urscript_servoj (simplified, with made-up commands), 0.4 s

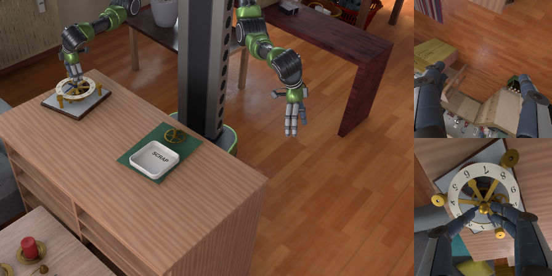R joints 0 15 82 -39 -110 -76, 535 -289 916, 0 0 -100, 40 92 0, 27, tips 0 -23 146, 12 21 146, -12 21 146. L joints 41 35 74 -29 -110 -44, 532 686 1057, 33 34 -88, -94 6 -33, 126, tips 0 75 145, 12 -74 147, -12 -74 147. Torso joints 746. Base. Camera 1766 919 2073, -68 -31 -67, -46 89 4
right: servoj([0.0083, 0.2683, 1.4231, -0.6807, -1.9186, -1.3301])
right: rq_move(201)
right: set_thumb([0.000, -0.023, 0.146])
right: set_index([0.012, 0.021, 0.146])
right: set_middle([-0.012, 0.021, 0.146])
left: servoj([0.7158, 0.6152, 1.2833, -0.5086, -1.9221, -0.7647])
left: rq_move(0)
left: set_thumb([0.000, 0.075, 0.145])
left: set_index([0.012, -0.074, 0.147])
left: set_middle([-0.012, -0.074, 0.147])
set_torso([0.746])
set_base([0.000, 0.000, 0.0000])

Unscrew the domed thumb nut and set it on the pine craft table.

right: servoj([0.0068, 0.2703, 1.3753, -0.6698, -1.8869, -1.2928])
right: rq_move(199)
right: set_index([0.012, 0.022, 0.147])
right: set_middle([-0.012, 0.022, 0.147])
set_base([0.000, 0.000, -0.0002])
